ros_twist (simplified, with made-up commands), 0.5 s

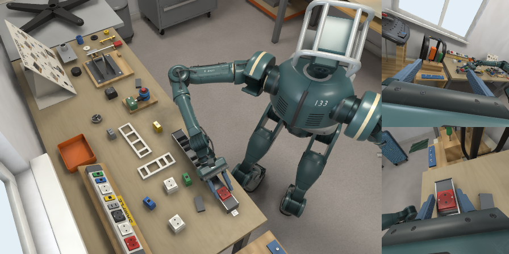R 488 -107 813, 33 74 -59, 91 -41 -2, 53. L 352 438 1037, 71 -70 -7, -69 -71 15, 110. Base. Camera 992 107 1893, -51 -36 -78, -56 83 -2

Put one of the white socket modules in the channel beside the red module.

right_twist: {linear: {x: 0.086, y: -0.046, z: 0.069}, angular: {x: 0.02, y: -0.02, z: 0.04}}
right_gripper: {position: 0.060}
left_twist: {linear: {x: 0.000, y: 0.000, z: 0.000}, angular: {x: 0.00, y: 0.00, z: 0.00}}
left_gripper: {position: 0.110}
cmd_vel: {linear: {x: 0.000, y: 0.000}, angular: {z: 0.000}}
